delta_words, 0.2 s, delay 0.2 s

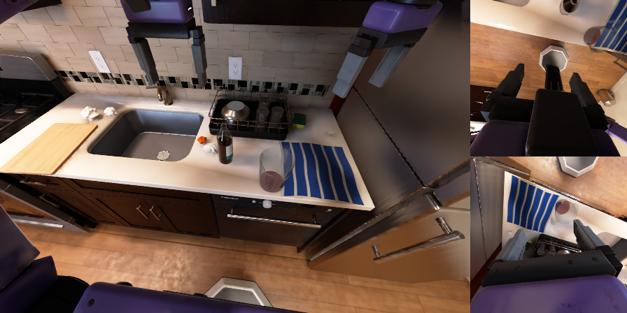R 253 160 334, -1 100 1, -91 0 -41, 94. L -118 154 349, 0 100 0, 99 0 -12, 94. Camera 1505, 0 75 66, 100 0 0

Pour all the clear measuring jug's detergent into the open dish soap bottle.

R left 10 down 28 away 22 ccw 20 L right 0
